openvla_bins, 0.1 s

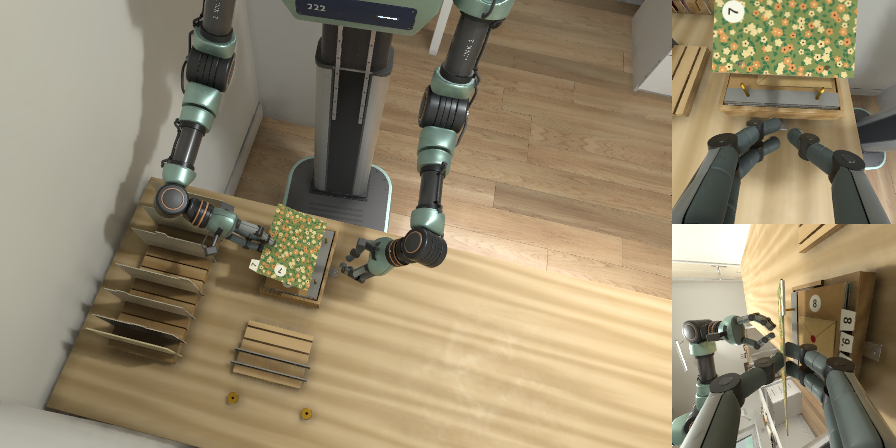R -157 42 1202, 86 39 33, -46 28 84, 0, tips 0 -6 144, 12 6 146, -12 6 146. L 33 92 1239, -64 19 75, 24 -88 42, 7, tips 0 12 145, 12 -11 147, -12 -11 146. Base. Camera 1245, 5 -42 -90

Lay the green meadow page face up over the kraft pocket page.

128 128 128 128 128 128 0 128 128 128 128 128 128 128 128 128 128 128 128 128 128 128 14 128 128 128 128 128 128 128 128 128 128 128 128
